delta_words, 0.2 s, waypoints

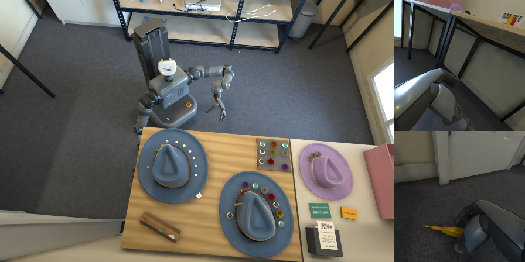R -457 1948 248, 32 88 -36, -85 9 -53, 23, tips 17 19 124, 26 73 125, 6 43 75, -13 40 66. L 176 1351 697, -51 52 -69, -82 -5 58, 96, tips 17 13 122, 29 -106 123, 6 -107 125, -18 -107 121. Base. Camera 1963, 3 92 39, 100 -4 0

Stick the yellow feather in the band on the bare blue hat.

R right 1 tipaway 0 close 1t500502500i500499500m500500500r500500500 L right 0 B500500500
